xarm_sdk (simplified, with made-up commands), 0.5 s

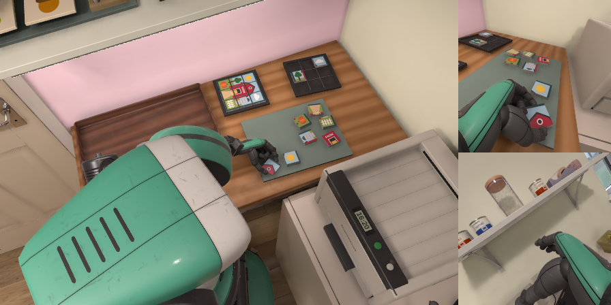R 517 -148 378, 60 78 -15, 79 -56 26, 96, tips 15 -12 123, 21 106 124, 4 106 125, -13 107 122, -28 104 102. L 233 375 23, 52 -48 -71, -68 -74 1, 28, tips 15 -16 124, 15 -74 125, 6 -43 72, -10 -40 64, -21 -39 57. Base. Camera 152 -181 1096, -4 50 -87, 100 -4 -7
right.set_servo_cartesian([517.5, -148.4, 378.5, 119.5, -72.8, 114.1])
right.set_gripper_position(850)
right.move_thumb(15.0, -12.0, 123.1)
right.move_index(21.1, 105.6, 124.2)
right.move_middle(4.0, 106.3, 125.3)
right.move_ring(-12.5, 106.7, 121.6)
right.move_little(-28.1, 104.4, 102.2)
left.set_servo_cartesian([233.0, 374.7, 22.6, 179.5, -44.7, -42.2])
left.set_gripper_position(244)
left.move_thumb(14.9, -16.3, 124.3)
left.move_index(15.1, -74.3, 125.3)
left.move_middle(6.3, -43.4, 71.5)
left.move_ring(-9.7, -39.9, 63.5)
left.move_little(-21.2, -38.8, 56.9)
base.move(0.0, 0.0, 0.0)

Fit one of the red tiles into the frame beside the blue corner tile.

right.set_servo_cartesian([517.5, -148.3, 378.5, 119.5, -72.8, 114.1])
right.move_thumb(14.9, -12.0, 123.1)
left.set_servo_cartesian([236.7, 383.2, 49.1, 179.5, -44.7, -41.1])
left.set_gripper_position(115)
left.move_thumb(15.9, -30.1, 122.2)
left.move_index(16.1, -60.7, 122.4)
left.move_middle(6.3, -43.5, 65.8)
left.move_ring(-9.5, -39.9, 58.0)
left.move_little(-20.6, -39.6, 52.5)
base.move(0.0, -0.1, 0.0)
